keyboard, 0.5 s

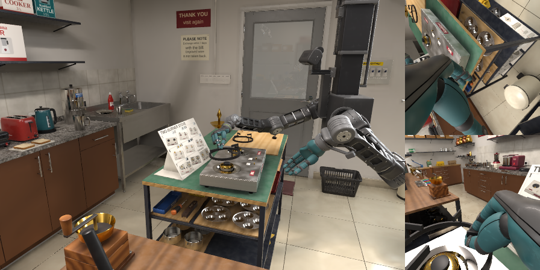R 95 453 1433, 3 74 -67, -92 -24 -31, 0, tips 16 41 124, 18 49 125, 7 45 62, -10 43 55. L 333 391 933, -75 64 -17, -12 -38 -92, 96, tips 15 12 123, 21 -106 124, 4 -106 125, -13 -107 122. Base. Camera 1496, 0 26 97, 100 0 0

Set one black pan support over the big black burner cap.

R> d9 f44 s16 k1 q4 j5
